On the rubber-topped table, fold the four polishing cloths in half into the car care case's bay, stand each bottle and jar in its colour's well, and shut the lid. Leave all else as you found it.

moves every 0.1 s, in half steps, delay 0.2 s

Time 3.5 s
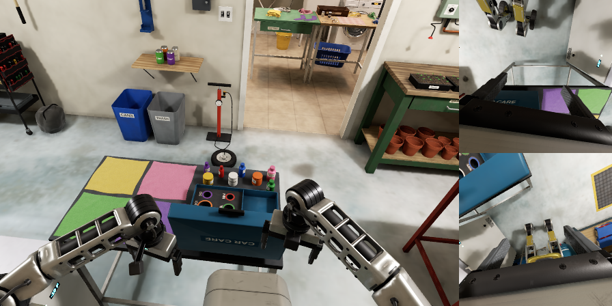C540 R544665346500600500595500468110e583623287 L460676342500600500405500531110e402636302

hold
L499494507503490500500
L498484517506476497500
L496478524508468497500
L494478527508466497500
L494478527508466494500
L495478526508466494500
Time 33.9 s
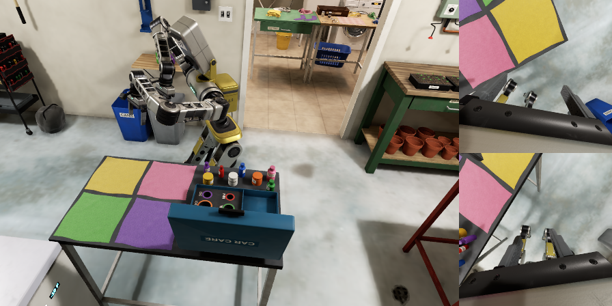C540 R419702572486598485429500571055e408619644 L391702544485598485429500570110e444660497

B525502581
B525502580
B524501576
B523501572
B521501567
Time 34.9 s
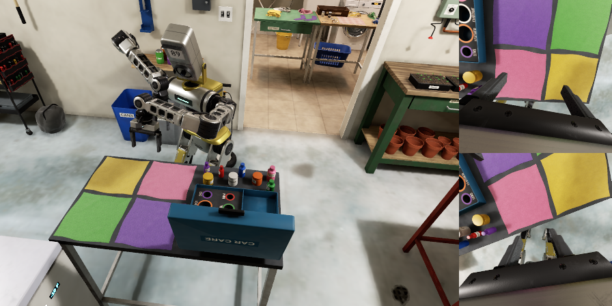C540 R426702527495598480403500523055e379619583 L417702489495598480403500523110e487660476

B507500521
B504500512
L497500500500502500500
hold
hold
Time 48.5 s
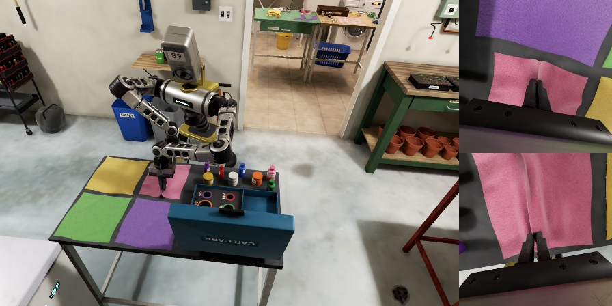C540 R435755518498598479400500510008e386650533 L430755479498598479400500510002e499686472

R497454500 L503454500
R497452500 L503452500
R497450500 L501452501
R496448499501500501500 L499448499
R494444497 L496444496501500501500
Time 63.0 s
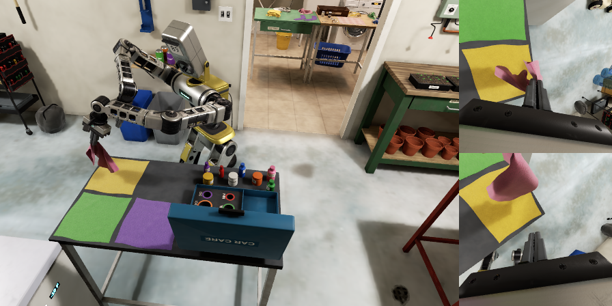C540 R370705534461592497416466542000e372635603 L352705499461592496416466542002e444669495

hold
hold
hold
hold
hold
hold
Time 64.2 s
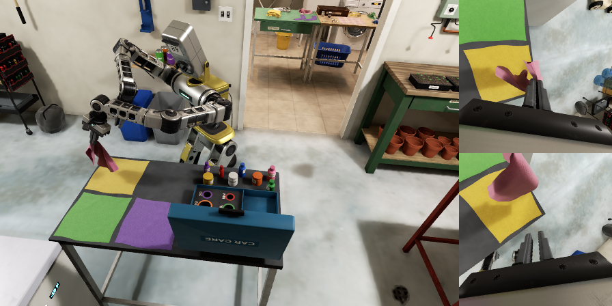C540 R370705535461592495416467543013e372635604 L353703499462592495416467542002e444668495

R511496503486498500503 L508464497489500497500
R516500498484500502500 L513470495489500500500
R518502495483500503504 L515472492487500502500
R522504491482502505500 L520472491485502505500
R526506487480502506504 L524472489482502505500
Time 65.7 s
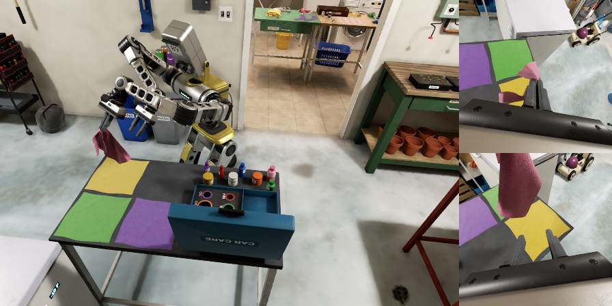C540 R392709525447567448421484560042e382629596 L372679491452574454420485558002e463652486

R537512475475496506500 L536478485477498503500
R536512476476496505503e537518452 L535480483479498505500
R535512478479496505500 L534484485480498503500
R531510479483496503504 L531486488482496502500
R524508484486496503500 L522486491486496500500
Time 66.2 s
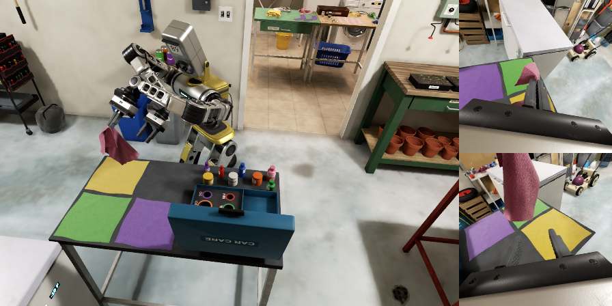C540 R403712518445549432421494561052e391634582 L383673487449560438420494560002e472648483

R518506487487496502504 L518490492489498500500
R514506491 L514494494493498502500
R508504494496498502500e495516490 L510496495496498502500
Re491514495 L503498497497500500500
hold
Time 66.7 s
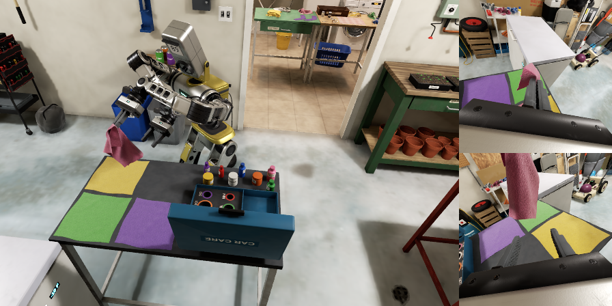C540 R409714514446539425419500558060e397638575 L389670484450551430419499558002e476647483

hold
hold
R500500500
hold
hold
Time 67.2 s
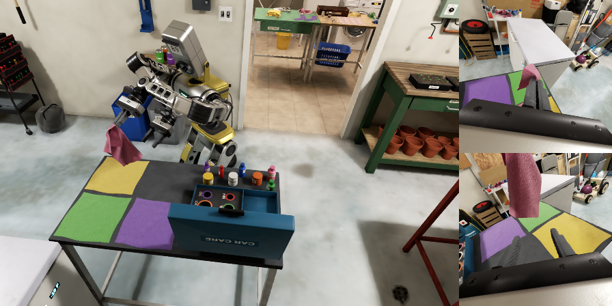C540 R410715513446538424418500558060e396640574 L389670484450550429419500558002e477647483

hold
hold
hold
hold
hold
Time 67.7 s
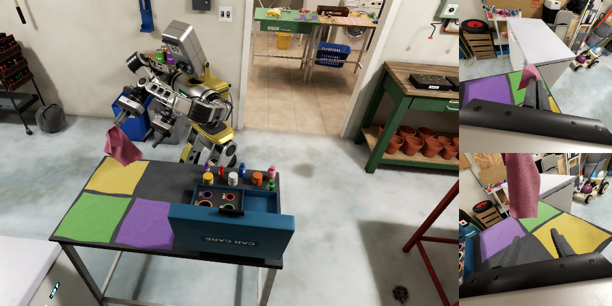C540 R410715513446538425418500558060e396640574 L389670484450550430419500558002e477647483

hold
hold
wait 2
R500500500500500500503 L500500500503498500500
L500500500506498500500
L499500499507496501500
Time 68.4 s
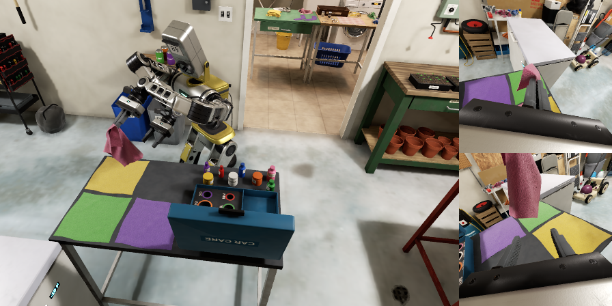C540 R410715513446538425418500558060e396640574 L389670484450550430419500558002e477647483

L500500497510496501500
L500502497513494501500
L498502496514492502500
L497502497516490501500
R500500500500500500503 L497500497517490500500
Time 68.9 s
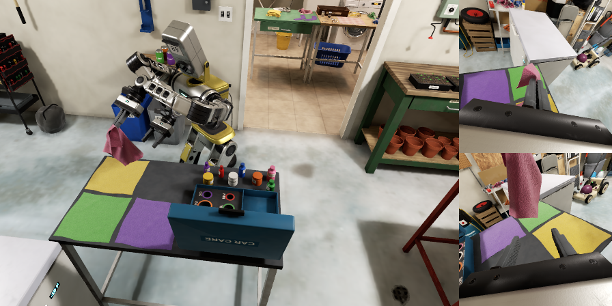C540 R410715513446538425418500558063e396640574 L389670483452556432416494554002e476648483

L500502497518488501500
L498502496518484501500
L498502496520484499500
L498502496521482501500
R500500500500500500503 L498502496521480501500e485492510
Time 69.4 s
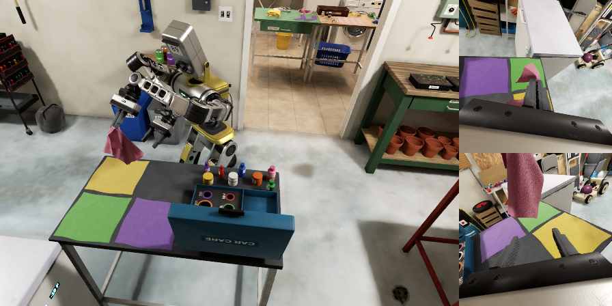C540 R410715513446538425418500558066e396640574 L389670482460567437410485542002e474648483

L497502494521476498500
L497500494521474498500
L497502494520474497500
L500502494520472497500
L498502496517470497500e475490521
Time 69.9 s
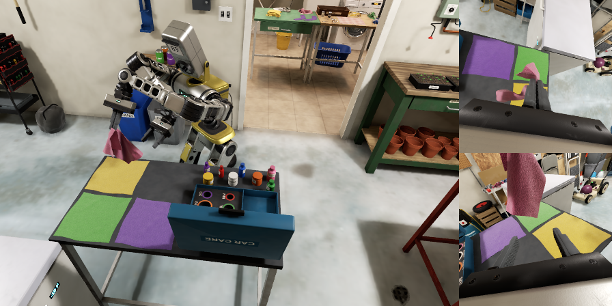C540 R410715513446538425418500558069e396640574 L388671481473579445404480519002e469647486

R500500500499500499503 L497502494517470497500e475482526
L497500494515470495500e474480530
R500500500500500500503 L497502494514468494500e471482533
L498502496511468494500e467484535
L498502496510468493500e467488538
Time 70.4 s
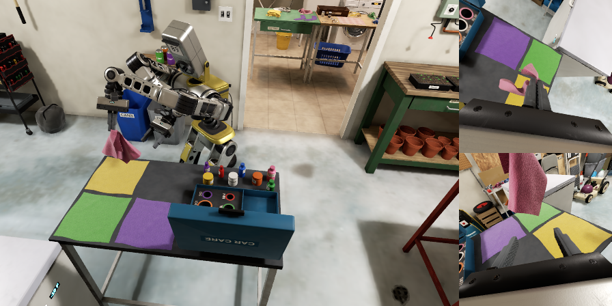C540 R410715513446538424418501558073e396640574 L387671479490588453402483489002e462644492

L497502494508468494500
L497500494507468493500
L498502496505470491500
R500500500500500500503 L498502496504472493500
L498502496503474494500
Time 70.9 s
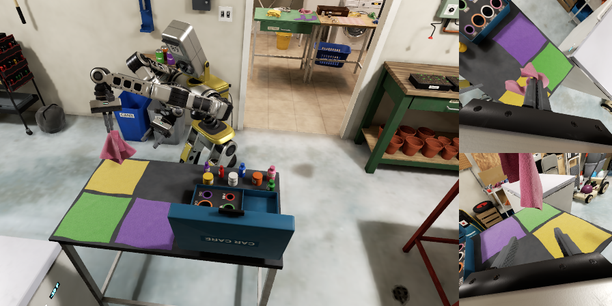C540 R410715513446538424418500558073e396640574 L387672478509592461409492459002e452642502

L500502494501476493500
L501504496501480493500
R499500501500500500503 L499502499501486496500e455522559
R500500500 L500500500499492499500e465518546
Le477518530
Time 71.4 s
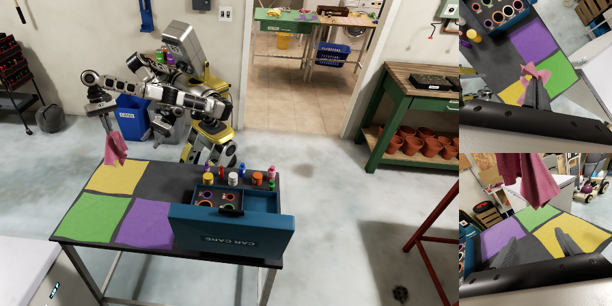C540 R410715513446538424419500558079e396640574 L387673477523592467420499440002e440648513

L500494500499498501500
L501500499500496500500
L501502499
hold
hold
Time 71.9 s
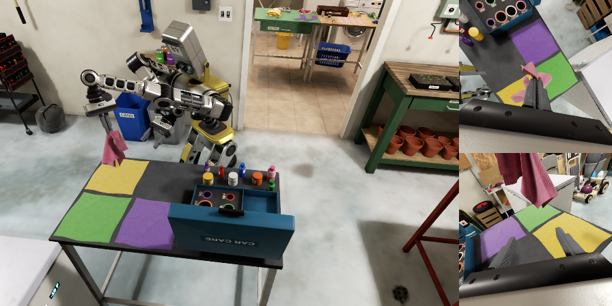C540 R410715513446538424419500558079e396640574 L387672477524591467422497437002e435652520

L503500500
hold
hold
hold
hold
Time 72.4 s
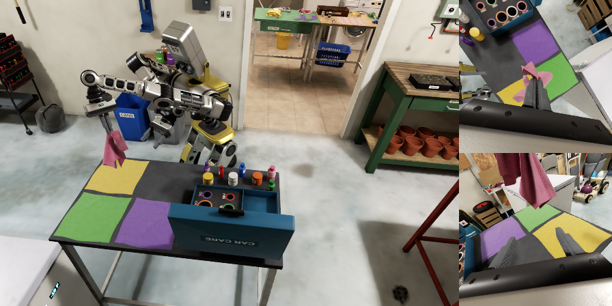C540 R410715513446538424419500558079e396640574 L387672477524591467422498437002e435652520

hold
hold
hold
hold
hold
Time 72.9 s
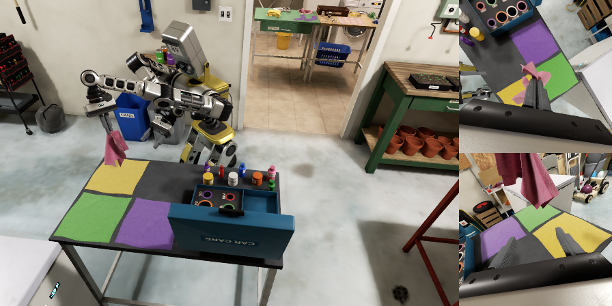C540 R410715513446538424419500558079e396640574 L387672477524591467422498437002e435652520

Le504494498
hold
hold
hold
hold
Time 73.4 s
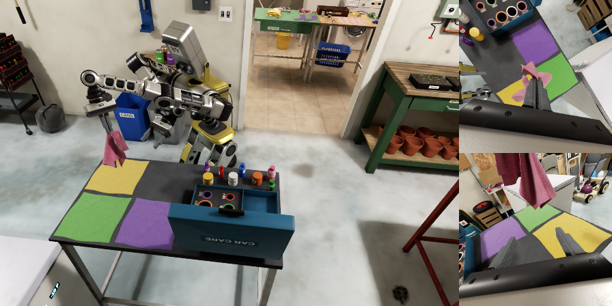C540 R410715513446538424419500558079e396640574 L387672477524591467422498437002e435651519

hold
hold
hold
hold
hold
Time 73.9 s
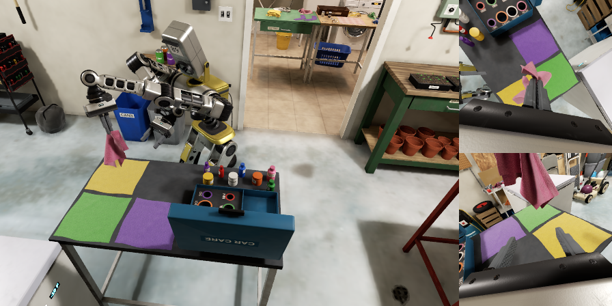C540 R410715513446538424419500558079e396640574 L387672477524591467422498437002e435651519

hold
hold
hold
hold
hold
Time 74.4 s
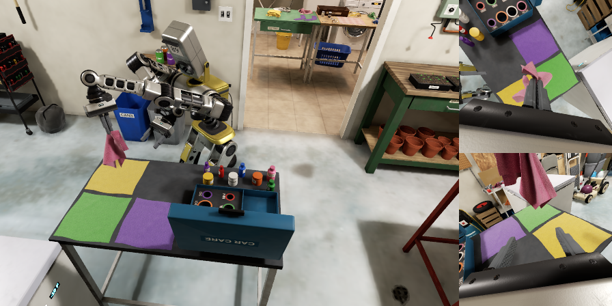C540 R410715513446538424419500558079e396640574 L387672477524591467422498437002e435651519

hold
hold
hold
hold
hold
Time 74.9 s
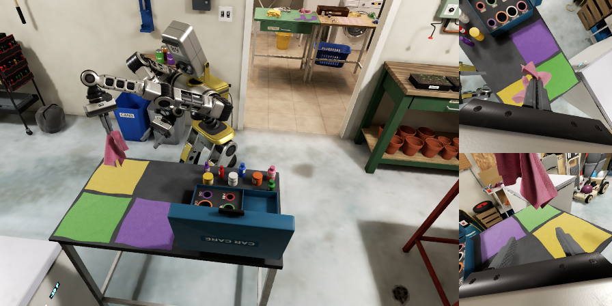C540 R410715513446538424419500558079e396640574 L387672477524591467422498437002e435651519

hold
hold
hold
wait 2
R493492499499500501497
R484484496499498501495
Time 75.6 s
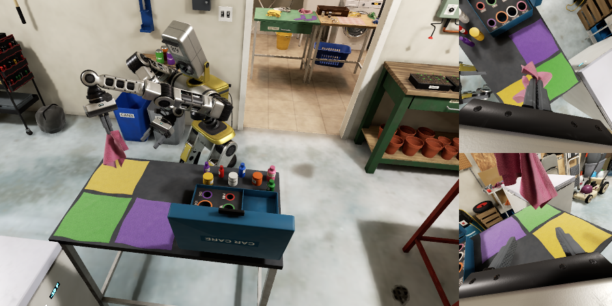C540 R410715513446538424419500558079e396640574 L387672477524591467422498437002e435651519

R474472495499496501500
R466464492496494502497
R457458487494494503500
R454454484496494504500
R453454483496494504500
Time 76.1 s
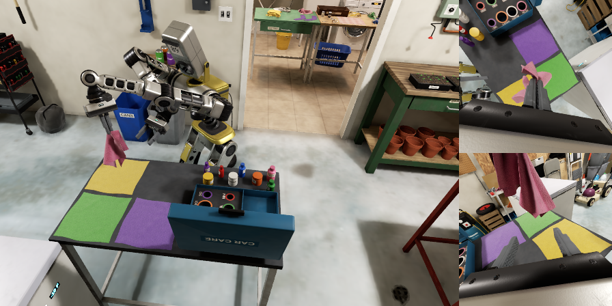C540 R404708512448535422417501555071e392636580 L387672477524591467422498437002e435651519

R453458483496494502495
R457468481496496502500
R464480480499498501500
R472492477 L500500500
R475502474
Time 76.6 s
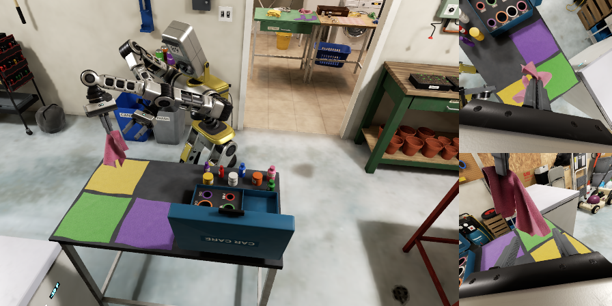C540 R392698507451531418414500551066e384632591 L387672477524591467422498437002e435651519

R476510470
R479512464500498500497
R481514462e501516479
R481514465
R484516468
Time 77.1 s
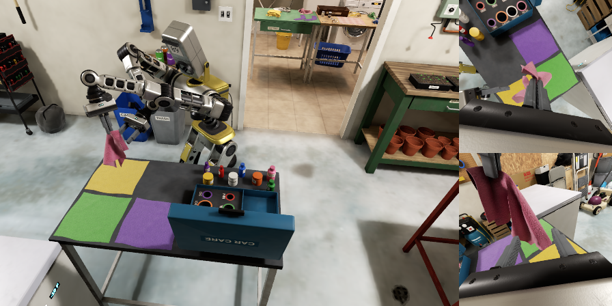C540 R385699499452531418414500551063e381635590 L387672477524591467422498437002e435651519

R486514471
R491510478
R494506486
R497504494
hold
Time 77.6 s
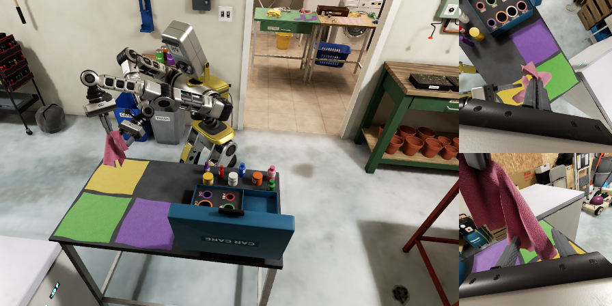C540 R381702491452531418414500551063e381639585 L387672477524591467422498437002e435651519

hold
R499500499500500500490
R498500496500500500482
R497502494
R497502494
hold
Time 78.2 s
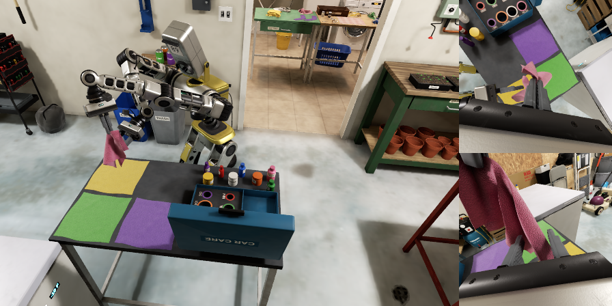C540 R381703490452531418414500551045e381640585 L387672477524591467422498437002e435651519

hold
R500500500500500500492
hold
R500500500500500500491
hold
